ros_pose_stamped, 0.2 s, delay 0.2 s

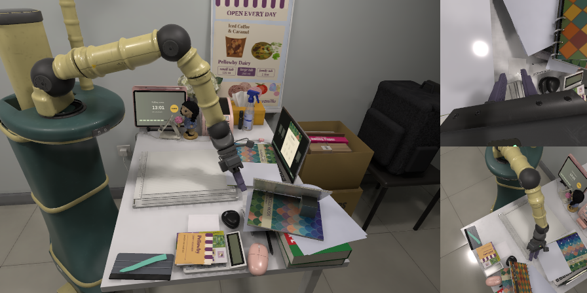R 586 304 39, 57 -6 -82, 63 -60 48, 30. Camera 934 -326 670, -49 68 -55, 79 61 5
pose: {position: {x: 0.5858, y: 0.3045, z: 0.0391}, orientation: {x: 0.859, y: 0.416, z: 0.253, w: 0.160}}
gripper: {position: 0.0304}

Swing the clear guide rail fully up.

pose: {position: {x: 0.5978, y: 0.2925, z: 0.0583}, orientation: {x: 0.859, y: 0.416, z: 0.253, w: 0.160}}
gripper: {position: 0.0302}
